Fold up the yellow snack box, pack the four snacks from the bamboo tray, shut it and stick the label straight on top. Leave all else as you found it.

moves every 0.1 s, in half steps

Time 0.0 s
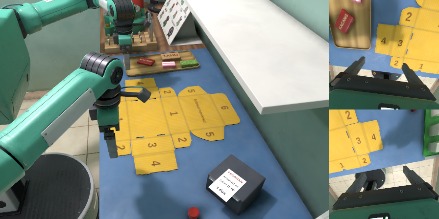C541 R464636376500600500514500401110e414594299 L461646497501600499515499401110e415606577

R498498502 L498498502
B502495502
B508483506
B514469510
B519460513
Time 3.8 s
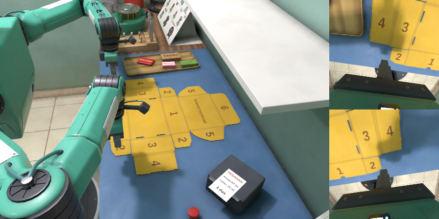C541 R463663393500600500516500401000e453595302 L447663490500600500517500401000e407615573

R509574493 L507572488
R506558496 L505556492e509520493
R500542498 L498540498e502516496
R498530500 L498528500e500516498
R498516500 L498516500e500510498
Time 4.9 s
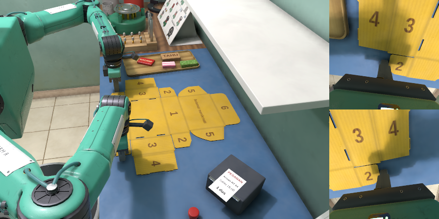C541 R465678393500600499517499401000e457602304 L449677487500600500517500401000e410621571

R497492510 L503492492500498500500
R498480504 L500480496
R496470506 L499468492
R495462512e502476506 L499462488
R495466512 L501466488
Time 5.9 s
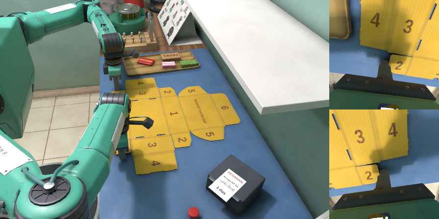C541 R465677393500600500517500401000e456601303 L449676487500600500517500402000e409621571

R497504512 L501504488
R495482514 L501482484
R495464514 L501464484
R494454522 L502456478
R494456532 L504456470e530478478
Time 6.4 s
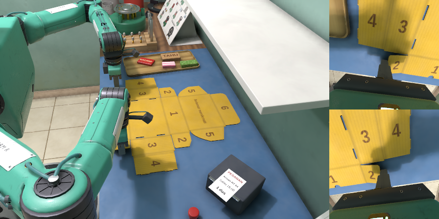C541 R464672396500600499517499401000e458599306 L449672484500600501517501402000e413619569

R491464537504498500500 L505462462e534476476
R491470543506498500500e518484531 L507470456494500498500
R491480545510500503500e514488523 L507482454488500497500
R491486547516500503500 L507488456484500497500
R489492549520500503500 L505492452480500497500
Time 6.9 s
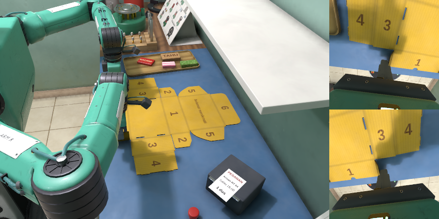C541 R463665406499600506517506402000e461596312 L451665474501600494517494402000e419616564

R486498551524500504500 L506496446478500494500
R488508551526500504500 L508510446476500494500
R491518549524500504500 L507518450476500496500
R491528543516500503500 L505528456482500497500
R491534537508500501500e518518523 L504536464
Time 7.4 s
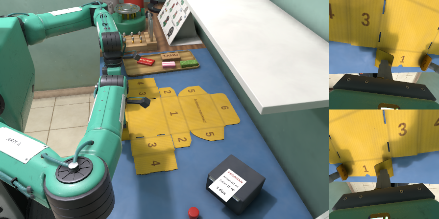C541 R460668419496597524516525404000e464602314 L453668461505597476517475405000e421623562

R492540528 L502540474
R495538518 L501538482
R495524508 L499524490
R498502500 L498502500
R501470482 L495470516
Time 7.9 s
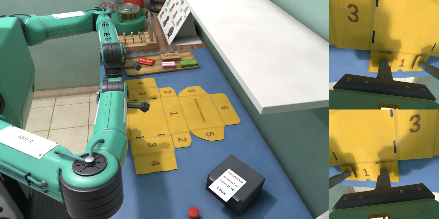C541 R460675423496597525516526405000e466605319 L454675457505597475517475405000e423627559

R505444462498500500500 L491444537502500500500
R511438431486500497500 L485438569514500503500
R520454411472500496500e470458464 L490452590528500506500
R553480429474500496500e483470481 L526478582526500506500
R587502462484500497500 L568502563516500503500
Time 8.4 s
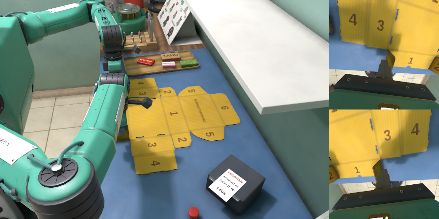C541 R465664407498599513517513402000e460597309 L454663474502599488517488402000e417618566

R606514479490500499500 L591514550508500503500e509498493
R606514481492500499500 L595514547508500501500e513496491
R604510481492500497500 L593512547508500501500e517496487
R602512481492500497500 L591512546508500501500e523500480
R603512483492500497500 L593512547506500500500e523500480
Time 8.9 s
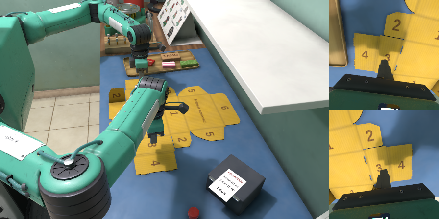C541 R493668402498600505517505402000e462599313 L478667487500600495517495402000e421617563

R605512483494500498500 L593512547506500498500
R605512483494500498500e523510538 L593512549508500499500
R597508485494500496500e523502540 L587508544508500499500
R561506490 L556506528
R522504496498500498500
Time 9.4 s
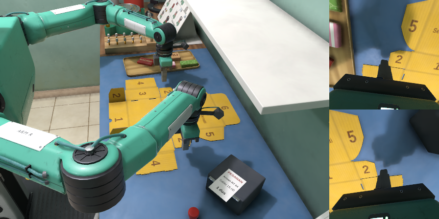C541 R517671398499600501517501401000e467601321 L500670497500600500518500402000e427617556

hold
R496496500
hold
hold
R498518500 L500518500500502502500
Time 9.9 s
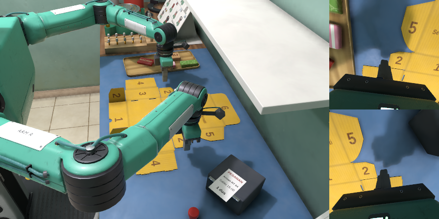C541 R517671398500600500517500401000e467601321 L500670497500600500517500402000e427617556

R496534498 L500536500
R498538498 L500540500
R498528500 L500528498
R498512504 L501512484
R495502508 L502504472
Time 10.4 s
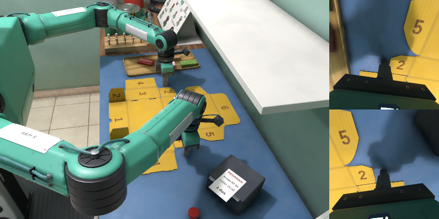C541 R517678398500600500517500401000e468604322 L501677497500600500517500401000e428620555

R497502512 L502504470
R495502516500500500500 L502504476500502500500
R497500512 L501502484
R497494508 L499496490
R498482504 L498484494
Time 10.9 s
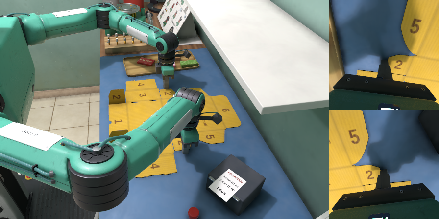C541 R517678400500600500517500401000e469604323 L502677492500600501516501401000e431621552

R498470506 L499472492
R495462512 L499462488
R495464514 L499464488
R498488500 L498486502
R501516484 L497516516
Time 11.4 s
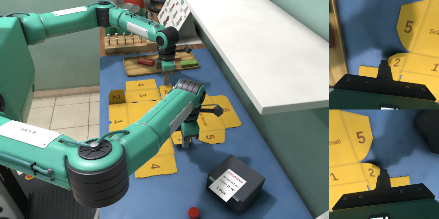C541 R517671402500600500517500401000e468601323 L502671491500600501516501401000e431618552

R501532482e498512494 L497532518
R499532492 L497532508
R498518506 L498520496
R495504514 L499504488
R497482516 L501484484
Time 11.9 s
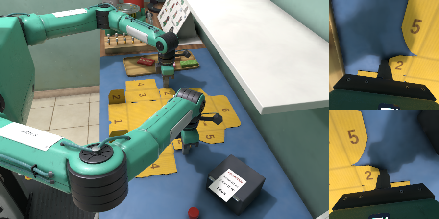C541 R517678400500600500517500401000e469603323 L501677492500600500516500401000e430621552

R497464514 L501466484e511480489
R494452524 L502454474
R490454531 L502454466
R489464539502500500500 L505462458496500500500
R489472545506500500500 L505470454494500500500
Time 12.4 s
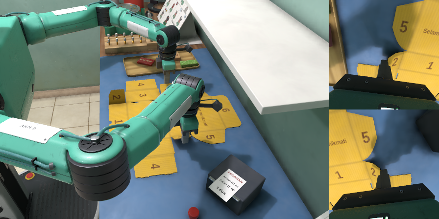C541 R516669404501600499516499401000e469599326 L502668488500600501517501401000e433616549

R489482547510500503500 L505482450490500497500
R491492545516498503500 L507490452484500497500
R491492549520498503500 L507490450478500496500
R488496553524500504500 L506496448476500494500
R488506553526500504500 L506508446476500494500
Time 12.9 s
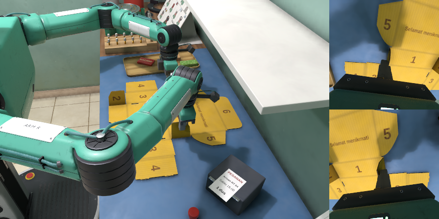C541 R514665418498599513517513402000e471601329 L505665475502599486516486402000e436619546

R489516549524500504500 L505520450476500496500e505528490
R491526541516500503500 L505528456482500497500
R491534537508500503500e510518525 L504536466
R492540528 L502540474
R495538518 L499538482
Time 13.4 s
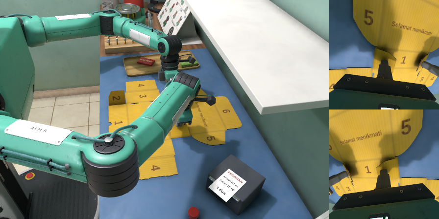C541 R512673428496597525516526405000e473607332 L506672464504597475516474405000e437625543

R495524508 L499522492
R498502500 L498502500
R501474484 L497472516
R505446462498500500500 L493444538502500500500
R511436431484500497500 L487436569514500503500e486456527
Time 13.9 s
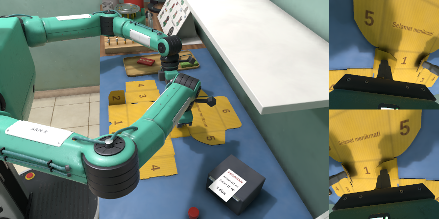C541 R513670426496597525516525405000e472606330 L506670467504597475516475404000e436624545

R510448412472500494500 L482450587526500504500e490448521
R508472438478500496500 L488474563522500504500
R504490474 L494490528
R502500496498500500500
hold
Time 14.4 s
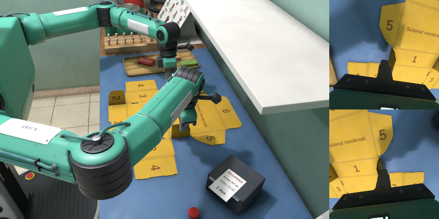C541 R515664414498599512516512402000e470600327 L504664479502599488516488402000e434617549

hold
hold
hold
R479504458496500500500 L468504530504500500500
R458508417494500500500 L438510560508500503500
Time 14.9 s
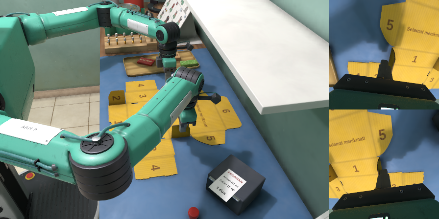C541 R514664413498599512517512402000e469600324 L503664479502599488516488402000e432617550

R447510396492500497500 L421510575508500503500
R447510398492500497500 L421510573508502501500
R449512398490502499500e449502424 L423512575508502501500e433498564
R451512398490502499500e445502428 L423512575508500503500e432494555
R451510398490500499500e439506426 L423510575508500503500
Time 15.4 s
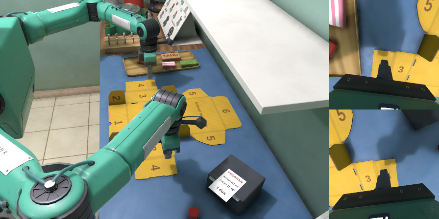C541 R502667387500600504516504401000e455601302 L484667498501600495515495401000e415617568

R452510404492500499500e439510432 L427510569508500503500
R468508438 L451506543506500502500
R488502477 L481502515
hold
hold
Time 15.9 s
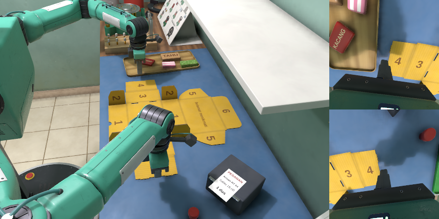C541 R494670371500600500516500401000e446602292 L472669510500600500516500401000e405617574

hold
hold
R498496502 L498496500
R498496502
L498498500
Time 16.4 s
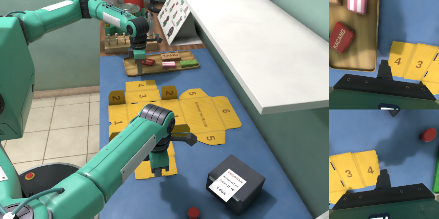C541 R494669371500600500516500401000e446602293 L472669510500600500516500401000e405617574

hold
hold
hold
R498522500 L496522500
R498544498 L496542500
R498546498 L496546502
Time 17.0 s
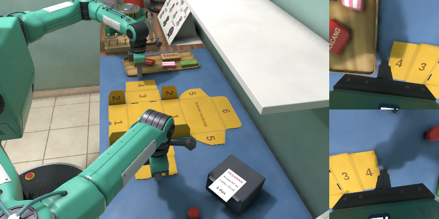C541 R494674371500600500516500401000e446604293 L472673510500600500516500401000e405619574

R498532500 L498532500
R495516510 L499516492
R495504516498500500500 L501502484
R497498514 L501498486
R500492506 L500492494
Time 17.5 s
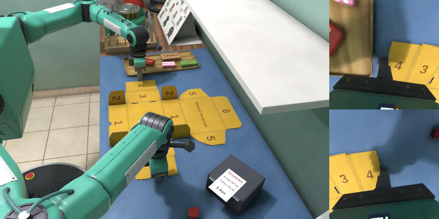C541 R494678373500600499516499401000e448605294 L472677508500600500516501401000e406621573

R500476504 L500478498
R498460506 L498460494
R495446510e500476502 L499446490
R495440516 L501440486
R496436522 L503436480
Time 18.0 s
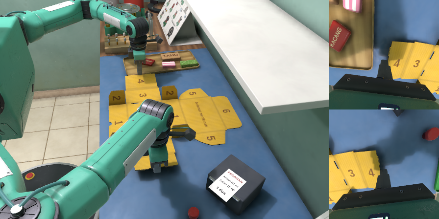C541 R493667375500600499516499401000e448601295 L472666506500600501516501401000e408617573

R494446522 L504446478
R497484508 L499484492
R499528488 L495528512e487508509
R502556478 L494556524
R502560476e495520492 L494560524
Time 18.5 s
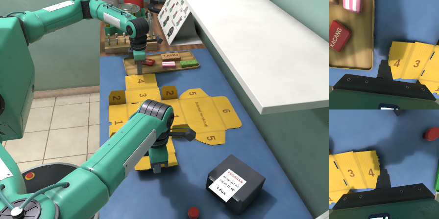C541 R494670374500600499516499401000e448602295 L472670507500600500516500401000e407617573

R501554480 L495554518
R501544488 L495544514
R498526500 L496526502
R497506510 L501506490
R495496512 L501498486
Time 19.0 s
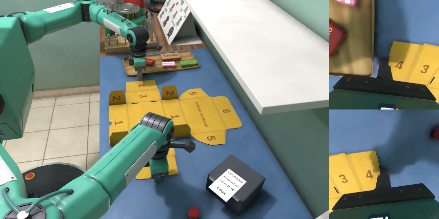C541 R494678373500600499516499401000e448605294 L472677508500600500516500401000e406621574

R497492508 L501494492
R497480508 L501480492
R497464512 L501464488
R494450522 L502450478
R492442532 L502442468
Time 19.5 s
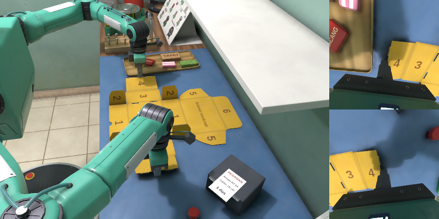C541 R493670375500600498515498401000e449603295 L473670506499600501516501401000e408619573

R491438539 L505438460
R491438545e518468525 L505438456e532472478
R491442549 L507442452
R490444551 L508444448
R488454555 L508454444
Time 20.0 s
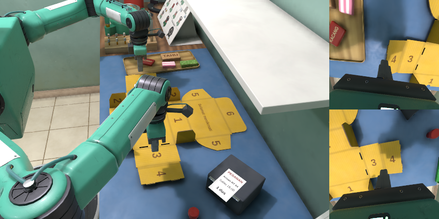C541 R492656386500600499516499401000e453595302 L474655494499600500516500401000e416612567

R491466547 L505466452
R498494500 L496494500
R507520450 L488520551
R509534426 L485534575
R507532430e465522455 L485532569e449512537
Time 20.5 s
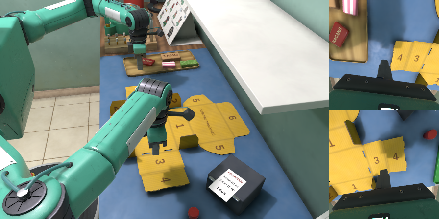C541 R493658380500600500516500401000e451597299 L473658501500600500516500401000e413613569

R508524438e468514464 L488524561
R508516446e474510472 L490516553
R504506468 L494508532
R499500488500500500500
R498500500
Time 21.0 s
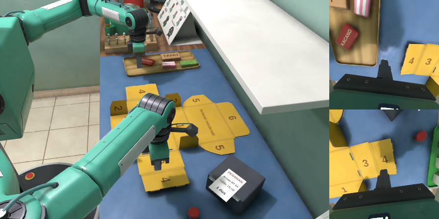C541 R494661371500600500516500401000e445599293 L472661510500600500516500401000e405614574

hold
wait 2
R498498500
L500500502
hold
L498500500
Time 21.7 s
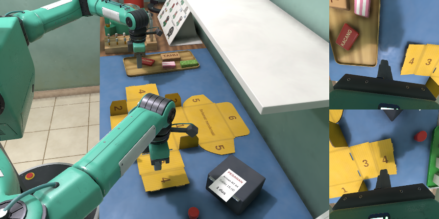C541 R494661371500600500516500401000e446599293 L472661510500600500516500401000e406614574

hold
hold
R516490527500498500500 L491484483502516498500
R532480552500496500500 L484472465504532496540
R541476567500494500500 L481470457504538496540
R539476567 L481474457504538496540
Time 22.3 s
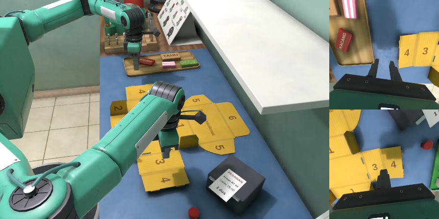C541 R501658382500600500519500402000e453597300 L469657503502600503495503400042e408613573

R535476567500496498500 L481480457504540496540
R533480568500496498500e545482567 L481486457504540496534
R529486574500496500500 L481492459504538498500
R523492576 L481492459504538498500
R519498577 L481494457504540496500
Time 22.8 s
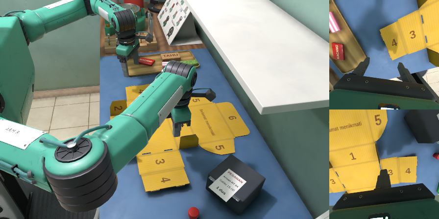C541 R509655400499600499521499402000e464594317 L465654492506600505461508408084e414611569

R517500579 L481494455504540496500
R515500579 L481494457504538496500e526492478
R515502577e529496574 L481492457504538496500e524488476
R515500577 L481492455504538496500
R515500577 L481494455504538496500
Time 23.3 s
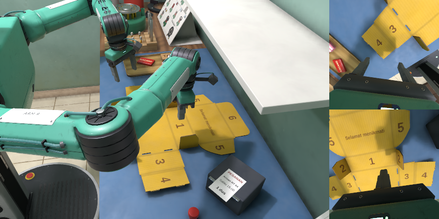C541 R513655421499600499521499402000e472593336 L460653480512599507432513428084e420608563

R515502579 L481494455504540496500
R515500579 L481494457504540498500
R515500579 L481494457504538498500
R515500579 L481494455504538496500
R515500577 L483494455504538496500
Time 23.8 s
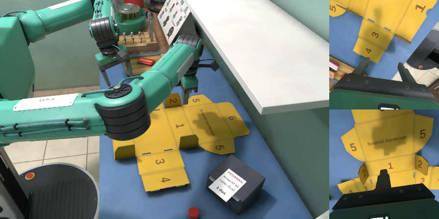C541 R518656441499600499521499402000e476595357 L456652469517598506412518456084e427607556

R515500577 L485496453504538496500
R515504577 L486504449504536496500
R513508573 L488516443504530498500
R510526561 L495538431502518500500e542514445
R505542542e496524552 L503554426
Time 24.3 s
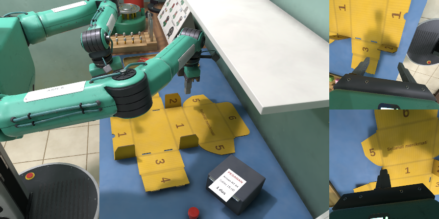C541 R521658459499600499521499402000e477598378 L454655456520598504404521480084e436608545

R501536520 L502540446
L500514478
R496500500
hold
hold
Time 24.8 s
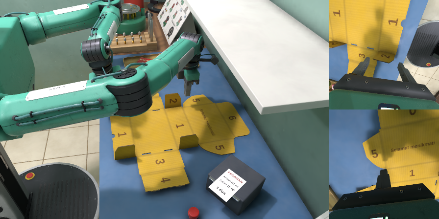C541 R522663461500600499521499402000e477600381 L454661449520598504404520480084e440610539

L500498498
hold
hold
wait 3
R498496498
hold
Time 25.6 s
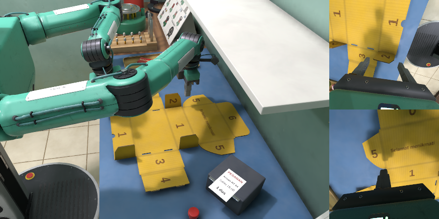C541 R522663461500600499521500402000e477600381 L454661449520598504404520480084e440610539

R498498498
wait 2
R496532498 L500518496
R494564498502500498500 L502534494500500498500
R494570498 L502538494
R496546498 L504526496
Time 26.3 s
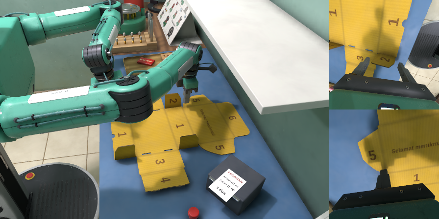C541 R521673461500600500521500402000e477605380 L455666449521598504404521480084e440613539

R486524497 L510514501
R480510495 L518504503
L516494503
L510488501
R496498500 L512478503
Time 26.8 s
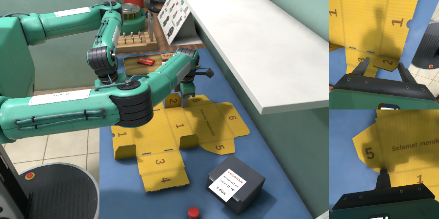C541 R519677460501600500521500402000e478606378 L458667449520598504404521480085e440614539

L518470503
L528464506
L534466506
L539470509
L543474509
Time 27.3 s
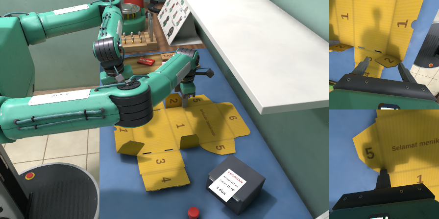C541 R520677460501600500521500402000e478606378 L464659450519598504404520480085e440610539

L545480509
L545486509
L545492511
L547500511
L547508511
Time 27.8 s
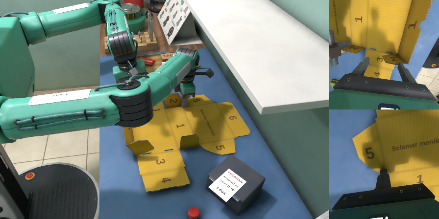C541 R519677460501600500521500402000e478606378 L476656453520598504404520480085e440609540

R496492502 L545512509
R512458503 L530512506
R526422496500500504515
R527418464497500510500
R515440427495500518500
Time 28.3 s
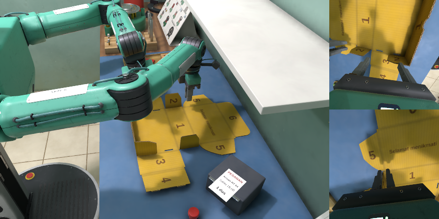C541 R523665458498600500521500402015e477602379 L482657454520598504404520480084e440610539

R507460400494500524500
R501472392494500526515
R498482388494500526500
R498488388494500528500
R498494388494500528500e498506448
